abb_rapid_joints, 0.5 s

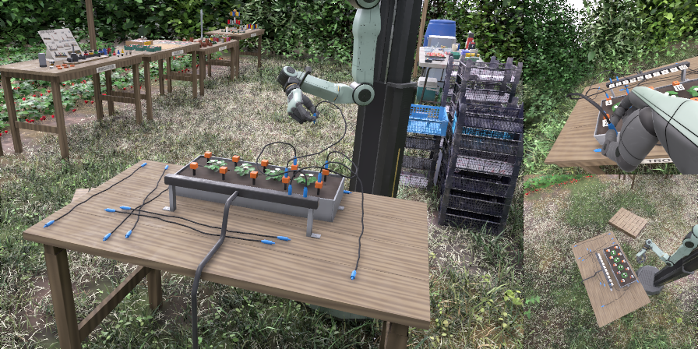R joints 25 -10 118 61 -109 -10, 364 93 1023, -41 68 -60, 89 45 -9, 0, tips 22 43 128, 25 66 131, 8 54 76, -14 52 67. Torso joints 780. Base. Camera 1523 1452 1507, -51 -77 -38, -84 54 3
MoveAbsJ [25.4,-9.9,118.2,60.9,-109.0,-10.0], vmax, fine, tool0;
g_MoveTo 0.0;
Set_thumb [21.8,42.9,127.6];
Set_index [24.7,66.2,130.5];
Set_middle [8.4,53.9,76.2];
Set_ring [-14.2,52.1,67.4];
Set_torso [779.6];
Set_base [0.0,0.0,0.0];

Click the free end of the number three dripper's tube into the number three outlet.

MoveAbsJ [25.1,-9.5,117.7,60.8,-108.8,-9.8], vmax, fine, tool0;
g_MoveTo 0.5;
Set_thumb [27.0,65.0,116.3];
Set_index [29.8,44.3,116.0];
Set_middle [8.4,54.0,76.1];
Set_ring [-14.2,52.2,67.4];
Set_base [12.0,0.0,0.0];
